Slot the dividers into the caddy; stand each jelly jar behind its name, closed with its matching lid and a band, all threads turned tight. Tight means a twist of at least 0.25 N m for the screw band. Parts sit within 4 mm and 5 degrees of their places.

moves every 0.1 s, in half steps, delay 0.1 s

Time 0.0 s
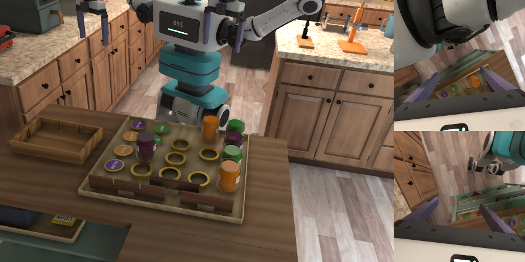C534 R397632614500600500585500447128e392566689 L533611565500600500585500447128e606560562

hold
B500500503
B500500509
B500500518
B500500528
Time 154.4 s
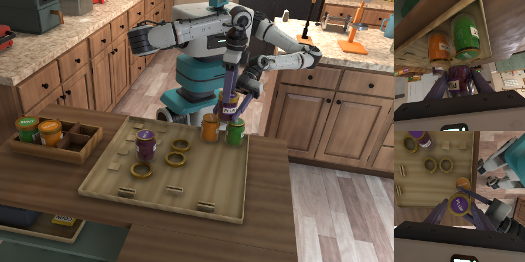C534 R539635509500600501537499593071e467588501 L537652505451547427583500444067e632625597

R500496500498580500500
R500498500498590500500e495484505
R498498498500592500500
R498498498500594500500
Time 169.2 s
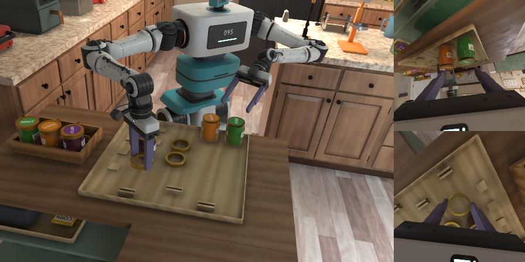C534 R471667459500600499436501577071e425609519 L548650522451547427583500444095e643623613

R500420520502466500500
R501448530502446502500
R503476538500430502500
R502492544500422500500
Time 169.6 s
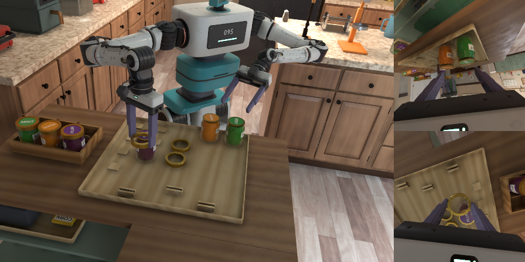C534 R471655466500600500411500546071e423607520 L548650522451547427583500444095e643623613

R500496545502420500500
R500498545502420500500
R502498544502424500500
R501496538502434500500
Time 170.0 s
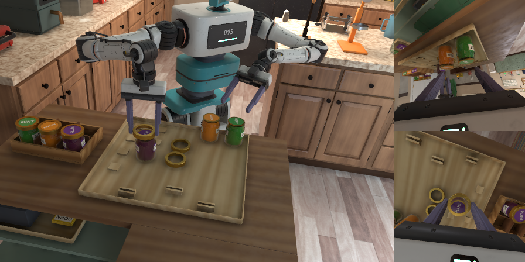C534 R471654476500600500401500486071e418606525 L548650522451547427583500444095e643623613

R499498531500446500500
R501510518500466500500
R501516508502484500500
R500512502
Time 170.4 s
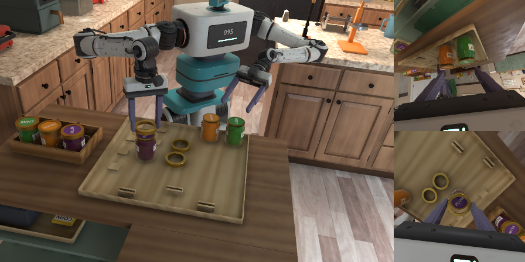C534 R471656480500600500409500459071e416605528 L548650522451547427583500444095e643623613

hold
hold
hold
R500514498
R500528498
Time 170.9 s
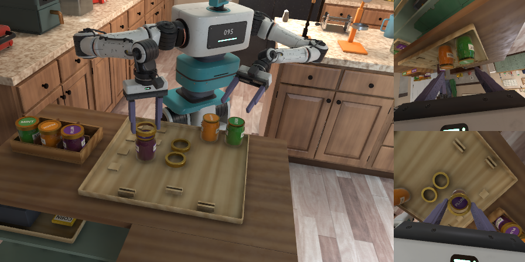C534 R471656480500600500409500459071e416605528 L548650522451547427583500444095e643623613

R500528498
R500518500498502498500
R500510500500518498500
R500504500500540500500
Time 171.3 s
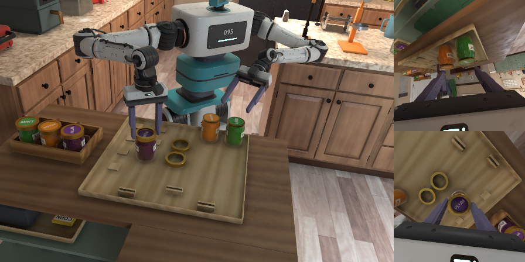C534 R471661480500600500408500461071e415604529 L548650522451547427583500444095e643623613

R500504500500570500500
R500504500502594500500
R500504500502606500500
R500504500500608500500
